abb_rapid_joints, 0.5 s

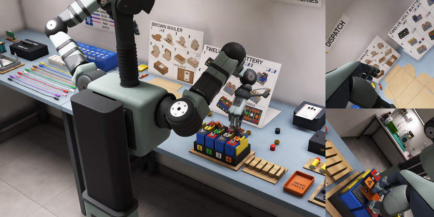R joints 120 5 27 79 70 -73 131, 427 -205 129, -4 0 -100, -100 -6 4, 13, tips 12 25 104, 20 49 105, 5 52 105, -8 36 47. L joints 170 60 50 103 84 -19 -53, 434 360 400, 0 0 -100, -100 0 0, 81, tips 13 10 103, 18 -89 104, 3 -89 105, -11 -90 102. Torso joints 739. Base. Camera -886 -959 1087, 65 57 -50, 63 -77 -6
T_ROB_R: MoveAbsJ [119.5,5.2,26.6,79.2,70.4,-73.5,131.0], vmax, fine, tool0;
T_ROB_R: g_MoveTo 13.1;
T_ROB_R: Set_thumb [12.2,24.8,104.1];
T_ROB_R: Set_index [19.7,48.8,105.1];
T_ROB_R: Set_middle [5.1,52.1,105.1];
T_ROB_R: Set_ring [-8.2,36.1,46.6];
T_ROB_L: MoveAbsJ [170.0,59.8,50.3,103.1,84.4,-19.3,-53.0], vmax, fine, tool0;
T_ROB_L: g_MoveTo 80.6;
T_ROB_L: Set_thumb [12.6,10.3,103.3];
T_ROB_L: Set_index [17.7,-89.0,104.3];
T_ROB_L: Set_middle [3.4,-89.5,105.3];
T_ROB_L: Set_ring [-10.5,-90.1,102.1];
Set_torso [739.4];
Set_base [0.0,0.0,0.0];

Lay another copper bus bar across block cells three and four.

T_ROB_R: MoveAbsJ [119.7,5.2,25.4,80.3,65.7,-73.4,134.8], vmax, fine, tool0;
T_ROB_R: g_MoveTo 0.0;
T_ROB_R: Set_thumb [12.0,33.9,101.9];
T_ROB_R: Set_index [19.0,45.2,104.0];
T_ROB_R: Set_middle [5.5,47.2,102.8];
T_ROB_R: Set_ring [-8.2,36.1,46.5];
T_ROB_L: MoveAbsJ [170.0,59.8,50.3,103.2,84.4,-19.3,-53.0], vmax, fine, tool0;
